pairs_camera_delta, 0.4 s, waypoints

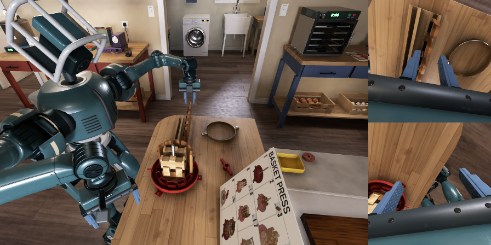R -185 243 513, 4 79 61, -83 36 -42, 106. L 32 -120 1039, 2 79 61, 100 1 -5, 34. Base. Camera 1504, -2 -79 -61

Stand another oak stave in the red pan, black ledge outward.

R: position x=+0 y=+0 z=+0 | L: position x=+1 y=-7 z=+35 rotation rx=+0.4 ry=+2.8 rz=+2.6 | base forward=+0 left=+0 turn_left=+0.0
